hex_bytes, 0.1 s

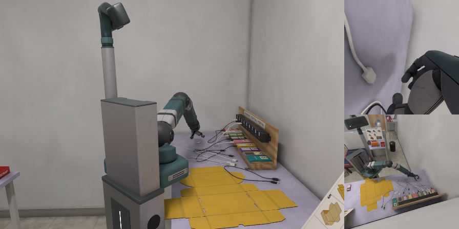R 212 532 1734, 68 65 35, -46 0 89, 15, tips 17 26 106, 17 68 108, 6 43 74. Base. Camera 580, -1 20 98, 100 3 0

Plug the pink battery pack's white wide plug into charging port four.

87F7D17F7801817800D7A800800800800800800800800800800800800
